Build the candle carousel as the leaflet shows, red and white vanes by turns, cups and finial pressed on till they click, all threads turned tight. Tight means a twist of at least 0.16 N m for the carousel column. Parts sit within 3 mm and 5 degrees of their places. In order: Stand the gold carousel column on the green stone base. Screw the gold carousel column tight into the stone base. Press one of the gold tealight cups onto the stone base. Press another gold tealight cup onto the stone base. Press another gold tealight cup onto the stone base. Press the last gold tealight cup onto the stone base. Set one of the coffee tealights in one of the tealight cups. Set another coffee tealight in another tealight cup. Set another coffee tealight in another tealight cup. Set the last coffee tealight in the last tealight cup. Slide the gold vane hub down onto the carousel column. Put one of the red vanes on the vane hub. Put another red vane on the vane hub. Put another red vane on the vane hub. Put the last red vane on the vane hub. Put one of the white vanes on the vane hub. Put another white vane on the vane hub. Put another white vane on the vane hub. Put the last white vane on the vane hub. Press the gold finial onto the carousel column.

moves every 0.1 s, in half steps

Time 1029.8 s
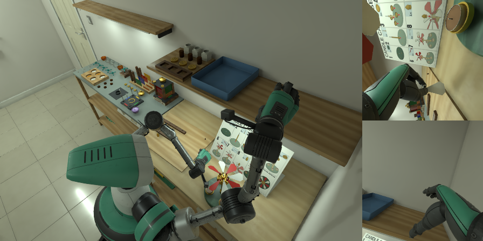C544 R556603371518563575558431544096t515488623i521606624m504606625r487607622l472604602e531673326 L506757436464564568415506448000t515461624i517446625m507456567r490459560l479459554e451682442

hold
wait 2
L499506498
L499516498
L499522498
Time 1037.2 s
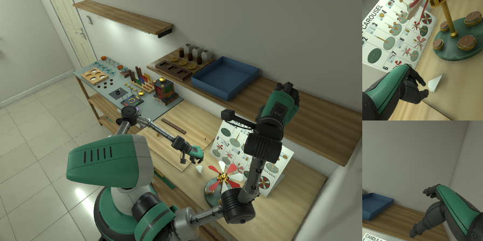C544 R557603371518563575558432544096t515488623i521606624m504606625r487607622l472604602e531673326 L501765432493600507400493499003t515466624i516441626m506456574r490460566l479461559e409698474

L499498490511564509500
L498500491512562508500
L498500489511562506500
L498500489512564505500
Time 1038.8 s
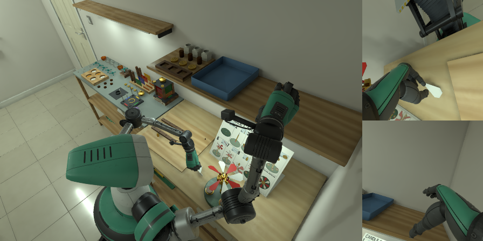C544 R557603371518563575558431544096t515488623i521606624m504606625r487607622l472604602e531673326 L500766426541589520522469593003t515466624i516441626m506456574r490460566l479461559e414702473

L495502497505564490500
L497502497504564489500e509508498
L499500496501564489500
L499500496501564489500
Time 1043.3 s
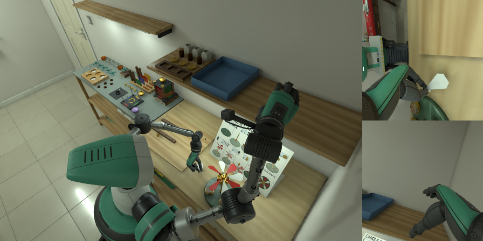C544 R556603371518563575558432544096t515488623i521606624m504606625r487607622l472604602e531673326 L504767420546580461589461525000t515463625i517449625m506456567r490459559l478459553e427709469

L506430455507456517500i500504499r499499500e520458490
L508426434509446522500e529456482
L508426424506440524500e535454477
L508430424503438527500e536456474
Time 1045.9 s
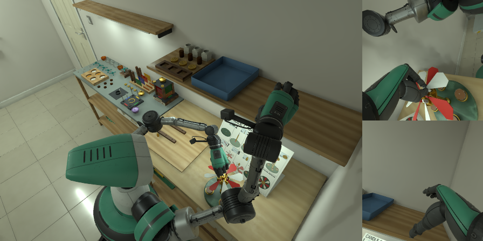C544 R556603372518564575558432544096t515488623i521606624m504606625r487607622l472604602e531673325 L526729388515597484497517598000t516462624i516448626m506456567r490458559l478459553e446693453

L500506497
L499506498
L500506500
hold
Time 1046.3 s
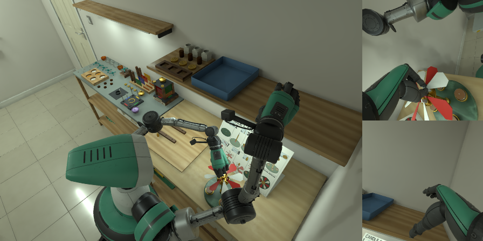C544 R557603371518563575558431544096t515488623i521606624m504606625r487607622l472604602e531673325 L526730388515597484497517599000t516462624i516448626m506456567r490458559l478459553e446694453

hold
hold
hold
hold
hold
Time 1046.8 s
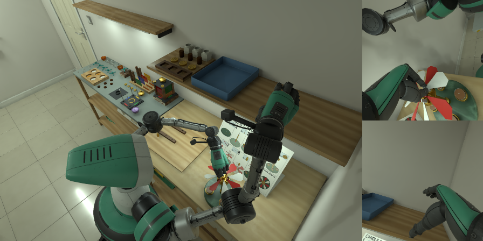C544 R557603371518563575558431544096t515488623i521606624m504606625r487607622l472604602e531673325 L527730388515597484497517599000t516462624i516448626m506456567r490458559l478459553e446694453

hold
Lt500493498i501505498
hold
hold
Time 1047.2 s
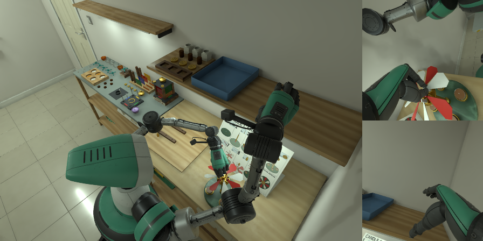C544 R557603371518563575558432544096t515488623i521606624m504606625r487607622l472604602e531673325 L527730388515597484497517599000t516463624i517449625m506456567r490458559l478459553e446694453

hold
L499502498502500499500
L499506498506502498500
L497506500505502496500t500493498i500502499
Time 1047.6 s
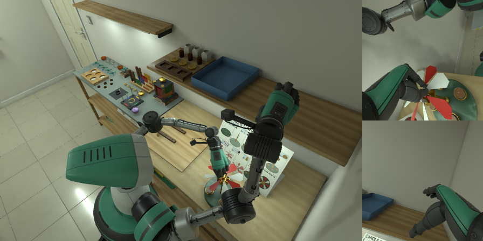C544 R557603371518563575558432544096t515488623i521606624m504606625r487607622l472604602e531673325 L526731388516598486498515599000t516463625i517449625m506456567r490458559l478459553e446693453

L497504500r500500501l501500501
L498502501500500497500m500500501
hold
hold
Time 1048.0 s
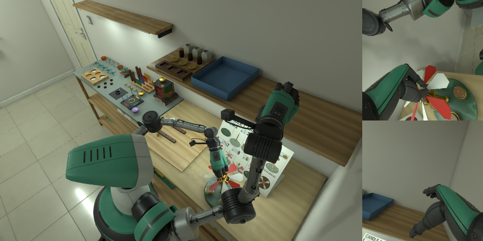C544 R556603371518563575558432544096t515488623i521606624m504606625r487607622l472604602e531673325 L526732388518597486498514599000t515464625i517449625m506456568r490458560l479459554e445694454

hold
hold
hold
L499498498500496500500t500496499i500501500
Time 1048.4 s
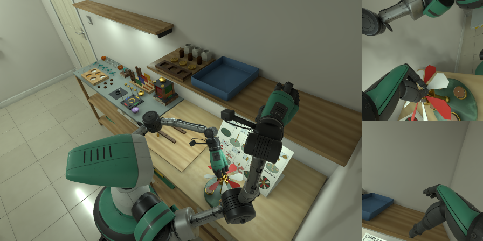C544 R557603371518563575558431544096t515488623i521606624m504606625r487607622l472604602e531673325 L526732388518597486498515599000t515464625i517449625m506456568r490458560l479459554e445694454

L500498497503492500500t499500500i500499500e494486502
L499500498503492500500t500501500
Lt500502500i500499500
L496496501t500502500i499497501
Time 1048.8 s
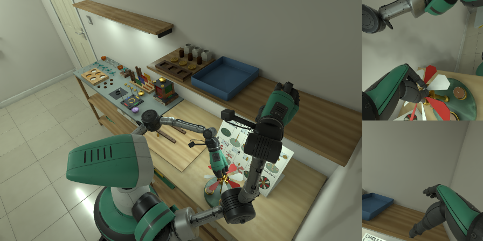C544 R556603371518563575558431544096t515488623i521606624m504606625r487607622l472604602e531673326 L526732388518598488494513599000t515467625i517450625m506456568r490458560l479459554e444692454

L496494501t500502499i499495501
L494492500t500505499i498487500m500500502r500500502l500500502
L494488500t500503500i499491500m500500504r500502503l500502503
L497484500t500501500i499494499m500500505r500502503l500501504
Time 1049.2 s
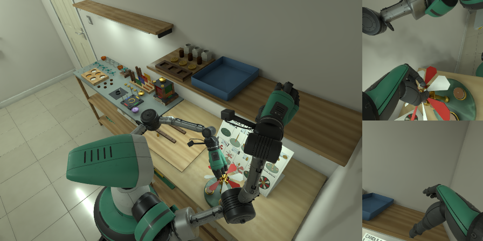C544 R556603371518563575558431544096t515488623i521606624m504606625r487607622l472604602e531673326 L525730388519598488494513599007t515470624i516440626m506456571r490459562l478461557e444691455

L499484498t500497500i500499500m500501503r500501503l501501503
L499490498t500495500m500500502
L500496500r500500502
Lt500498500m500500501l500500501
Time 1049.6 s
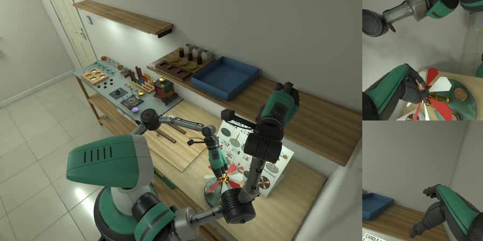C544 R557603371518563575558432544096t515488623i521606624m504606625r487607622l472604602e531673326 L525728388518598488494513599003t515466624i516440626m506456573r490460565l479461559e444690455

Lr500500501
hold
Lt500505501i500493501m500500504
Lt499519503i500479503m499497521
Lt500534501i503466501m498477542
Lt500539498i507463497m499446545
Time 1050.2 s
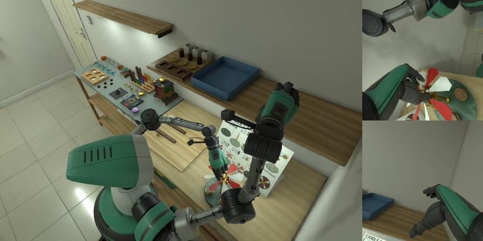C544 R557603371518563575558431544096t515488623i521606624m504606625r487607622l472604602e531673326 L525728388518598488494513599032t514483627i516420629m505453597r490460566l479461560e444690455

Lt501529496i508474496m501446529
Lm502459509
Lm501482500
hold
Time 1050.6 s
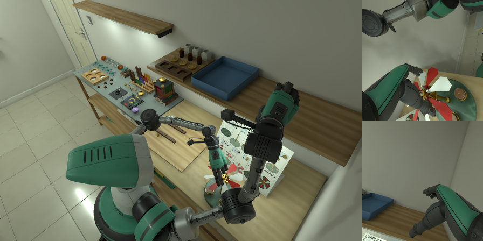C544 R557603371518563575558431544096t515488623i521606624m504606625r487607622l472604602e531673326 L525728388518598488494513599096t515511623i524396625m506396626r490460566l479461560e444690455

L495498504t500498501i500503501m500502500
L481502524t500492501i500508500m500509499
L461504550501498502500t500489501i500511500m500511499e459498536
L443500577501496502500t500487501i500510500m500511500e433494551
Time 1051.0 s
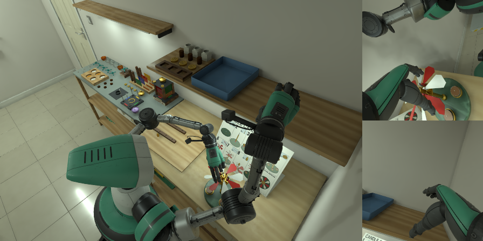C544 R557603371518563575558432544096t515488623i521606624m504606625r487607622l472604602e531673326 L521729393518598489493513599088t515506624i524405626m506402625r490460566l479461560e439691459

L430492596501494502500i500510499m500513500e414496557
L424488604501492504500i500512500m500512500e406500554
L421488604502490506500t500497498i500511500m500512500e402504546
L420496603502486506500t500493499i500513500m500512500e398506539
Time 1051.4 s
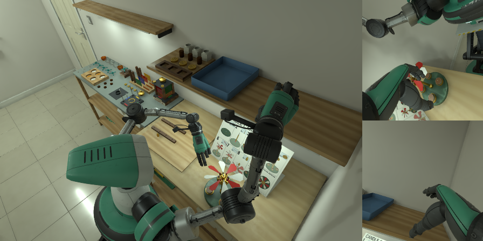C544 R556603371518563575558432544096t515488623i521606624m504606625r487607622l472604602e531673326 L506727414517598491487512598063t515496625i524418625m506417625r490460566l479461560e420691470

L420502603502484506500t500490499i500512500m500512500e396506530
L418514601504482507500t500489500i500511500m500512500e399512522
L419524598504480507500t500489500i500505500m500505500e398518515
L419536598504480507500t500489500i500504500m500504500e400524508
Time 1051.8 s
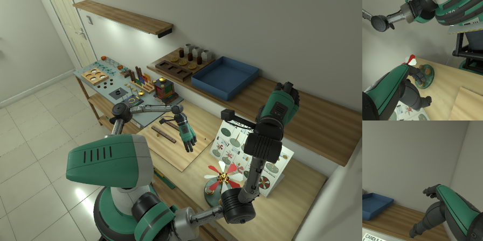C544 R556603371518563575558431544096t515488623i521606624m504606625r487607622l472604602e531673326 L489730436515599495474509596038t515483624i524431625m506431625r490460566l479461560e397693475

L420542597502484509500t500497500i500501500m501500500e409522500
L422544593501488507500t500489498i499508498m500508498r500500499l500500499e421524495
L422548590502492506500t500499500i500501500m500501500r500500501l501500500e431522491
L422554590502496509500t500498500e437522489
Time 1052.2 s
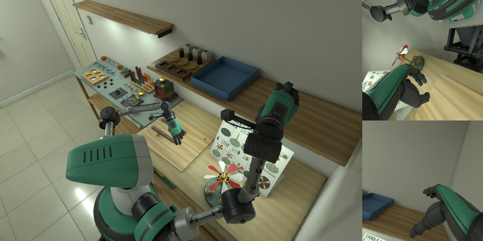C544 R556603371518564575558432544096t515488623i521606624m504606625r487607622l472604602e531673326 L472739456511599497464507593023t515474623i523436624m506436624r490460565l479461559e379699475

L425550593502498509500t501485496i500505498m500506498r500500499l500500499
L425550593504502507500t500499500i500498500m500499500r500499500l500499500
L425550593502504506500t500495499i500502499m500502499r500500499
L426546594502504506500t499507503i500495502m500495502r500500501l500500501
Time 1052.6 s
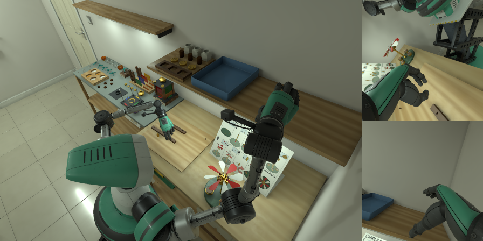C544 R556603371518563575558431544096t515488623i521606624m504606625r487607622l472604602e531673325 L455750476506600498464504593019t516470623i523435624m506436624r490459566l479460559e369703472

L424544596504504507500t499504501
L429538595504504507500
L436534588502502506500e504500502
L452530569502500506500
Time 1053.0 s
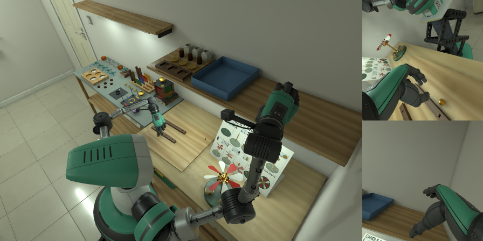C544 R556603371518563575558431544096t515488623i521606624m504606625r487607622l472604602e531673326 L440759496502600499466502594026t515473624i523433626m506433625r490460566l478461560e368704472

L467526550502498506500
L484526527
L495526507
L500516500
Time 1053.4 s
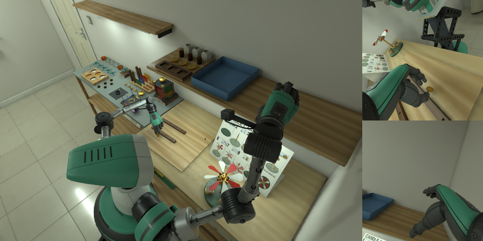C544 R556603371518563575558431544096t515488623i521606624m504606625r487607622l472604602e531673326 L435765503500600500465500594026t515473624i523433626m506433625r490460566l478461560e370705473

hold
hold
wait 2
L502500499
hold
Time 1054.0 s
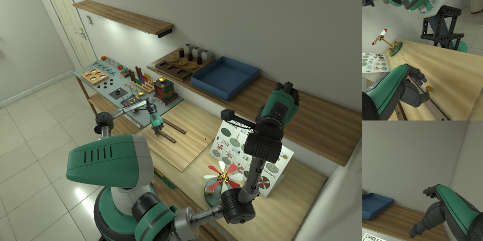C544 R556603371518563575558431544096t515488623i521606624m504606625r487607622l472604602e531673326 L435766503500600500465500594026t515473624i523433626m506433625r490460566l478461560e370705473

L502498499
hold
hold
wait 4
L502518499
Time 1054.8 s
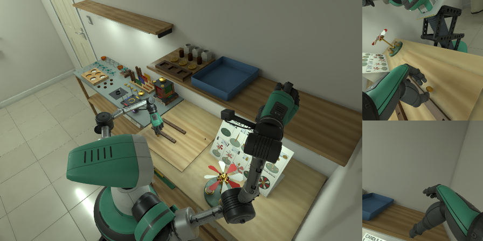C544 R556603371518563575558431544096t515488623i521606624m504606625r487607622l472604602e531673326 L435766503500600500465500594026t515473624i523433626m506433625r490460566l478461560e370705473

L502534496
L502538496
L502532499
L502518499
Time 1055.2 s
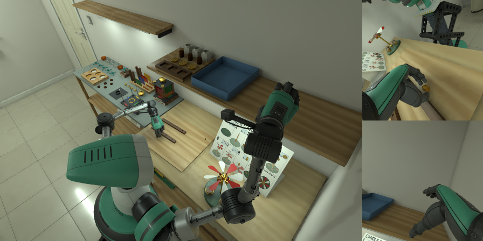C544 R556603371518564575558432544096t515488623i521606624m504606625r487607622l472604602e531673326 L436773502500600500465500594026t515473624i523433626m506433625r490460566l478461560e371707473

hold
hold
hold
Lt500498501i500504500m500503500
Lt500496501i500506500m500505500
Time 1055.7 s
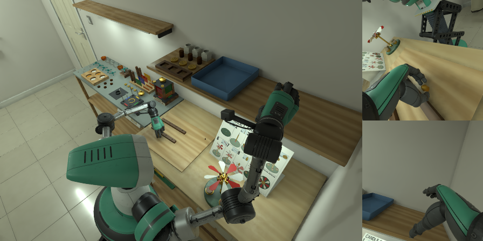C544 R556603371518563575558431544096t515488623i521606624m504606625r487607622l472604602e531673326 L436774502500600500465500594025t515473624i523434626m506433626r490460566l478461560e371707473

Li500506500m500506500
Lt500494500i500506500m500506500
Lt500494500i500506500m500506500
Lt500494500i500507500m500506500
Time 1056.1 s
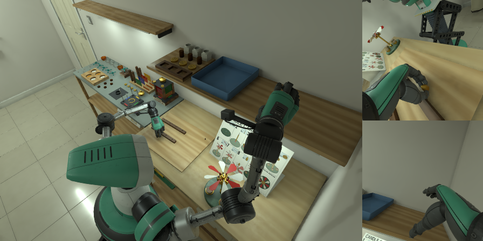C544 R556603371518563575558431544096t515488623i521606624m504606625r487607622l472604602e531673326 L436774502500600500465500594013t515469625i524440626m506440626r490460566l478461560e371707473

Lt500496499i500503499m500501499
Lt501492497i499504498m500502498r500500499l501500499
Lt502488496i499505498m500504498r500500497l501500497
Li499505498m500504498
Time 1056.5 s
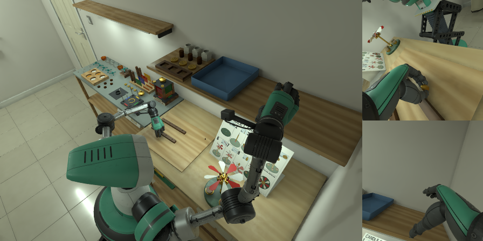C544 R556603371518563575558432544096t515488623i521606624m504606625r487607622l472604602e531673326 L436774502500600500465500594011t514467625i524441626m506441625r490460565l479461559e371707473

Lt502490497i499506498r500500497l501500497
L499500498m500505498r500500497l501500497
hold
L500496500r500500497l500500498
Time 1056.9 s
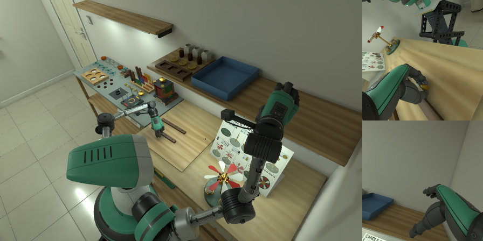C544 R556603371518563575558431544096t515488623i521606624m504606625r487607622l472604602e531673326 L436774502500600500465500594011t515467624i524442626m507441625r490460561l479461555e371707473

L500480500r500500497l500500498
L503462497
L514452482500498500500r500499498l500499498
L529448464
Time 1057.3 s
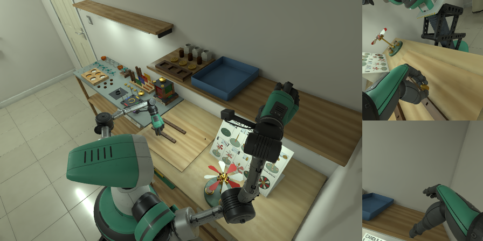C544 R556603371518563575558431544096t515488623i521606624m504606625r487607622l472604602e531673326 L438766500500600500464500593011t515467624i524442626m507441625r490460558l479460553e370706473

L551448437e496484498
L569450418500498500500r500499499l500499499e503482500
L578452407498496501500e514486504
L581456405497494500500e525488507
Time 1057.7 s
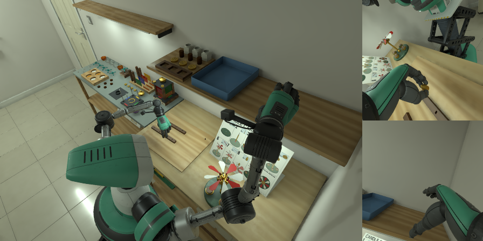C544 R556603371518563575558431544096t515488623i521606624m504606625r487607622l472604602e531673326 L453755482499600500462499593011t515467624i524442626m507441625r490459557l478459552e371703473

L582458406499492498500r499499499l500499499e532486509
L582458406499490498500e538486509
L584458408499488498500e546484510
L587458408499486498500e553482509
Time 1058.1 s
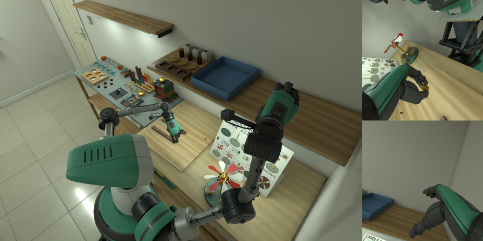C544 R556603371518563575558431544096t515488623i521606624m504606625r487607622l472604602e531673326 L470747462499600500455500590011t515467624i524442626m507441625r490458556l478458551e379700475

L585460406499484498500e559476507
L585458406499482498500
L587460408499482498500
L587460408499486498500e581472495
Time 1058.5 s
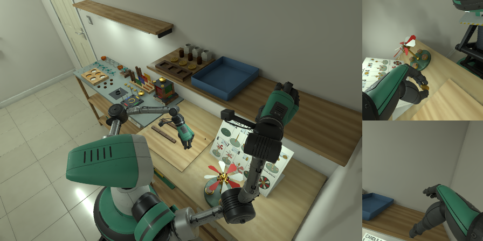C544 R556603371518563575558431544096t515488623i521606624m504606625r487607622l472604602e531673326 L488738442499600499445500583011t515467624i524442626m507441625r490458556l478458551e393695476

L587460408499492498500e590466487
L587462408e596466479
L587464405499504498500e604472470
L585464403499510498500e609478460
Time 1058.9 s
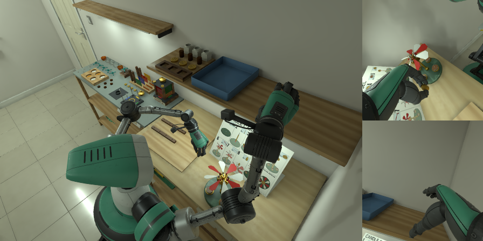C544 R556603371518564575558432544096t515488623i521606624m504606625r487607622l472604602e531673326 L506730422499600499445500584011t515467624i524442626m507441625r490458556l478458551e414688471

L585466403499516498500e610480449
L584470402499522498500e610490438
L581472402499522498500e608492426
L578476404499520498500t503491498r500499499e599500418
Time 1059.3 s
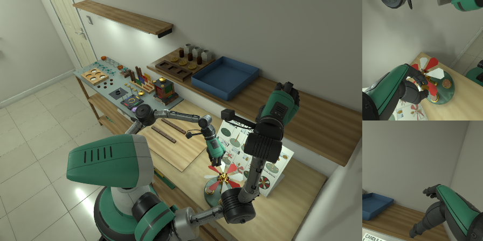C544 R557603371518564575558432544096t515488623i521606624m504606625r487607622l472604602e531673326 L524724401498600498458501591011t515467624i524442626m507441625r490458556l478458551e438685458

L565482419499516498500e577498424
L548490436499510498500
L529502464
L512510484
